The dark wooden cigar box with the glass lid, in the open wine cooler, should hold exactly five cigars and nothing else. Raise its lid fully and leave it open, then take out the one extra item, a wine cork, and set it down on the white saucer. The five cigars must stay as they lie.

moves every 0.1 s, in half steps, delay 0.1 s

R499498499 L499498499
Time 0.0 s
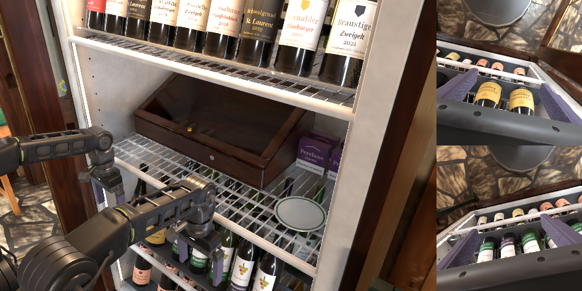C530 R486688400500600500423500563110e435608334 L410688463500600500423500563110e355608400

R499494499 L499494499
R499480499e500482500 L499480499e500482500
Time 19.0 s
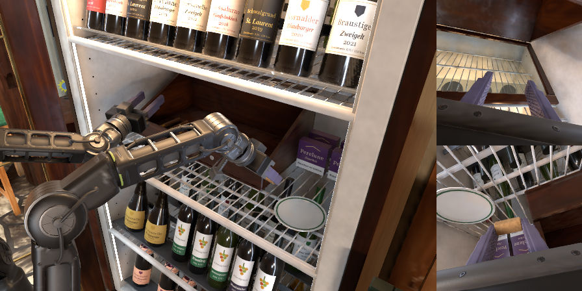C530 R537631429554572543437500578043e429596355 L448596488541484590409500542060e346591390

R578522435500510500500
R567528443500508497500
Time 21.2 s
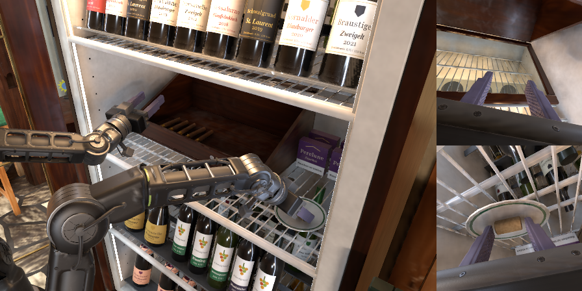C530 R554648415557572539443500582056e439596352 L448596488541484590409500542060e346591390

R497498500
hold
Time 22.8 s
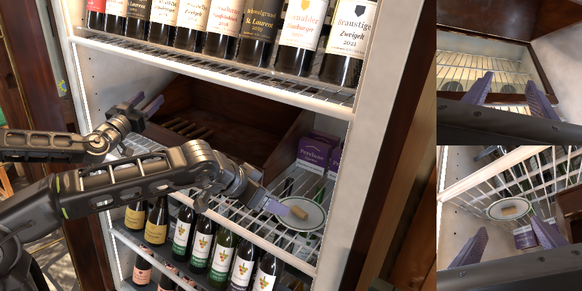C530 R530625399561567543443499582079e412593338 L448596488541483590409500542060e346591390

hold
hold
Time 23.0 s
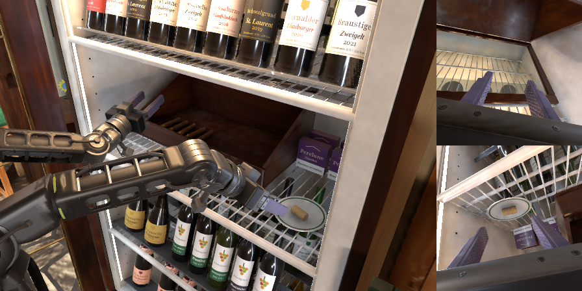C530 R529625399561567543444499583079e411593338 L448596488541484590409500542060e346591390

hold
hold
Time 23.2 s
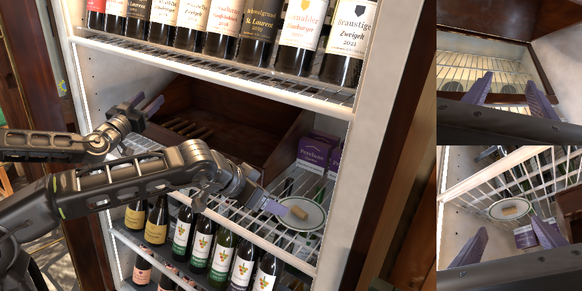C530 R529626398561567542444499583079e410593338 L448596488541484590409500542060e346591390

hold
hold
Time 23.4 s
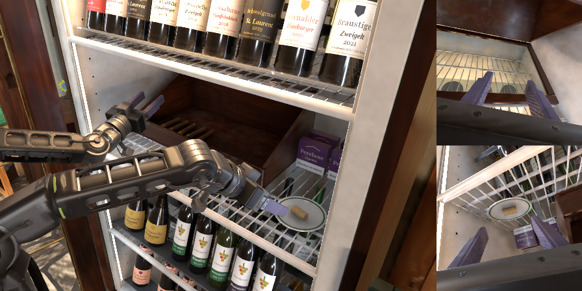C530 R529626398561567542444499583079e410593338 L448596488541484590409500542060e346591390

hold
hold
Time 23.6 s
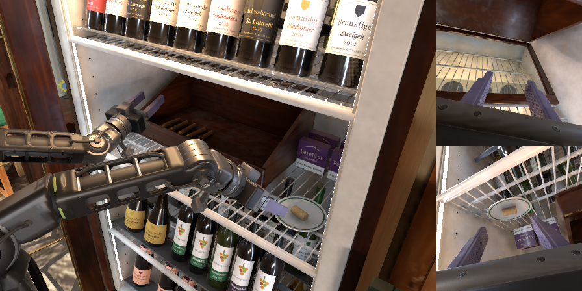C530 R529626398561567542444499583079e410593338 L448596488541484590409500542060e346591390

hold
hold
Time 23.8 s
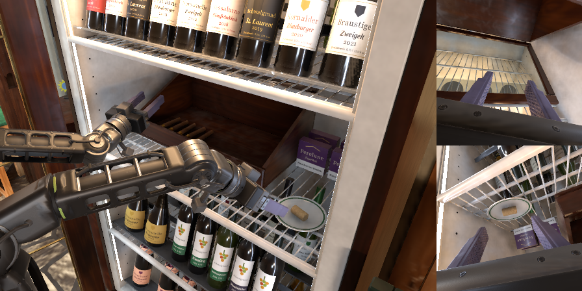C530 R529626398561567542444499583079e410593338 L448596488541484590409500542060e346591390

hold
hold
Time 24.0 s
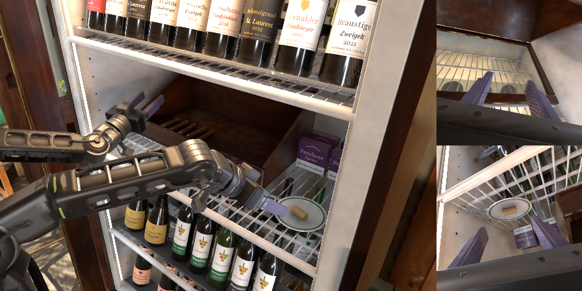C530 R529626398561567542444499583079e410593338 L448596488541484590409500542060e346591390

hold
hold
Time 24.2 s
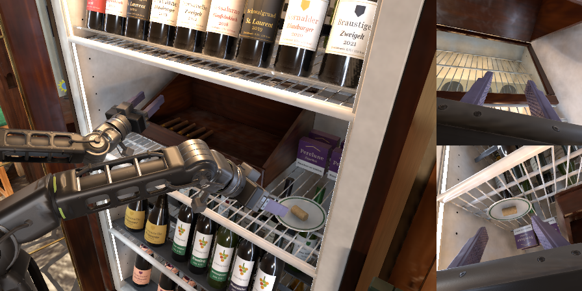C530 R529626398561567542444499583079e410593338 L448596488541484590409500542060e346591390

hold
hold
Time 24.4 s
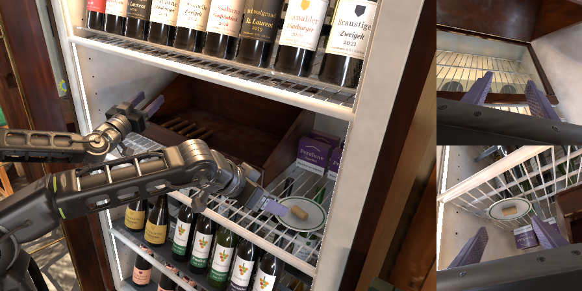C530 R529626398561567542444499583079e410593338 L448596488541484590409500542060e346591390

done
